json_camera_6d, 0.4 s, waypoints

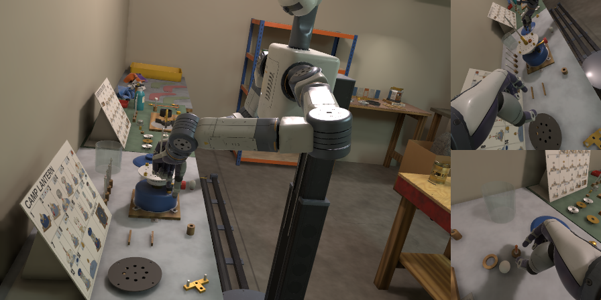R -291 49 1679, -48 88 -6, -69 -33 64, 15, tips 15 23 124, 15 63 125, 6 43 73, -10 40 66, -21 39 59. L -146 104 1076, -15 93 33, 39 36 -85, 28, tips 15 -17 124, 15 -76 125, 6 -43 74, -10 -40 66, -22 -39 59. Base. Camera 1538, 15 -93 -33
{"right": {"position": [-0.291, 0.049, 1.679], "rotation": [-0.540, -0.345, -0.768, -0.693, -0.335, 0.638], "gripper": 0.015, "thumb": [0.015, 0.023, 0.124], "index": [0.015, 0.063, 0.125], "middle": [0.006, 0.043, 0.073], "ring": [-0.010, 0.040, 0.066], "little": [-0.021, 0.039, 0.059]}, "left": {"position": [-0.146, 0.104, 1.076], "rotation": [0.910, -0.002, 0.415, 0.388, 0.361, -0.848], "gripper": 0.028, "thumb": [0.015, -0.017, 0.124], "index": [0.015, -0.076, 0.125], "middle": [0.006, -0.043, 0.074], "ring": [-0.010, -0.040, 0.066], "little": [-0.022, -0.039, 0.059]}, "base": [0.000, 0.000, 0.000]}

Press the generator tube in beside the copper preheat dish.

{"right": {"position": [-0.304, 0.066, 1.688], "rotation": [-0.538, -0.356, -0.764, -0.689, -0.336, 0.642], "gripper": 0.010, "thumb": [0.015, 0.027, 0.125], "index": [0.015, 0.063, 0.125], "middle": [0.006, 0.044, 0.074], "ring": [-0.010, 0.040, 0.065], "little": [-0.021, 0.039, 0.059]}, "left": {"position": [-0.146, 0.104, 1.076], "rotation": [0.910, -0.002, 0.415, 0.388, 0.361, -0.848], "gripper": 0.028, "thumb": [0.015, -0.017, 0.124], "index": [0.015, -0.076, 0.125], "middle": [0.006, -0.044, 0.074], "ring": [-0.010, -0.040, 0.066], "little": [-0.021, -0.039, 0.059]}, "base": [0.000, 0.000, 0.000]}
